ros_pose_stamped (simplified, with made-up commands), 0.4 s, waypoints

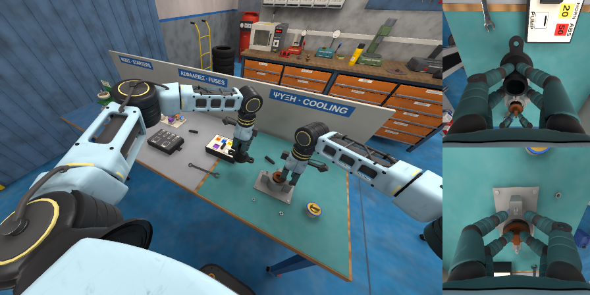R 536 -33 985, 0 -1 -100, -100 1 0, 24, tips 19 -20 131, 19 20 131, -19 12 129, -19 -11 129. L 537 172 1044, 0 1 -100, 100 -1 0, 1, tips 20 7 130, 19 -10 130, -19 -14 130, -19 13 130. Base. Head 29 46. Camera 126 40 1491, 60 34 -72, 49 -87 0
right_pose: {position: {x: 0.5363, y: -0.0330, z: 0.9855}, orientation: {x: 0.702, y: -0.712, z: 0.002, w: 0.003}}
right_gripper: {position: 0.0236}
right_thumb: {thumb_x: 0.0186, thumb_y: -0.0201, thumb_z: 0.1307}
right_index: {index_x: 0.0186, index_y: 0.0197, index_z: 0.1309}
right_middle: {middle_x: -0.0186, middle_y: 0.0117, middle_z: 0.1292}
right_ring: {ring_x: -0.0186, ring_y: -0.0110, ring_z: 0.1288}
left_pose: {position: {x: 0.5368, y: 0.1725, z: 1.0438}, orientation: {x: -0.709, y: -0.705, z: -0.002, w: 0.002}}
left_gripper: {position: 0.0013}
left_thumb: {thumb_x: 0.0198, thumb_y: 0.0071, thumb_z: 0.1298}
left_index: {index_x: 0.0186, index_y: -0.0104, index_z: 0.1301}
left_middle: {middle_x: -0.0186, middle_y: -0.0144, middle_z: 0.1303}
left_ring: {ring_x: -0.0186, ring_y: 0.0132, ring_z: 0.1297}
base: {forward: 0.0000, left: 0.0000, turn_left: 0.000}
head: {pan: 0.509, tilt: 0.801}

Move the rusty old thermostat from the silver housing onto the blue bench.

right_pose: {position: {x: 0.5348, y: -0.0328, z: 1.0103}, orientation: {x: 0.705, y: -0.709, z: 0.002, w: 0.004}}
right_gripper: {position: 0.0240}
right_thumb: {thumb_x: 0.0186, thumb_y: -0.0200, thumb_z: 0.1307}
right_index: {index_x: 0.0186, index_y: 0.0196, index_z: 0.1309}
right_middle: {middle_x: -0.0186, middle_y: -0.0056, middle_z: 0.1205}
right_ring: {ring_x: -0.0186, ring_y: 0.0065, ring_z: 0.1200}
left_pose: {position: {x: 0.5367, y: 0.1725, z: 1.0442}, orientation: {x: -0.709, y: -0.705, z: -0.003, w: 0.002}}
left_gripper: {position: 0.0000}
left_thumb: {thumb_x: 0.0185, thumb_y: -0.0063, thumb_z: 0.1224}
left_index: {index_x: 0.0186, index_y: 0.0111, index_z: 0.1183}
left_middle: {middle_x: -0.0186, middle_y: 0.0081, middle_z: 0.1194}
left_ring: {ring_x: -0.0186, ring_y: -0.0072, ring_z: 0.1191}
base: {forward: 0.0000, left: 0.0001, turn_left: 0.000}
